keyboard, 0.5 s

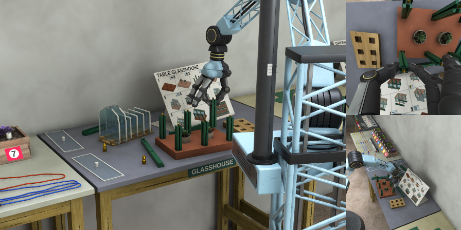R 168 630 2155, -7 100 -3, -90 -7 -43, 13, tips 0 -19 175, 30 104 172, 0 18 177, -30 95 176. Base. Camera 792, 0 31 95, 100 1 0

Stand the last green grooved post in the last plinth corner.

> a2 f2 s1 x13 index 0 -5 2
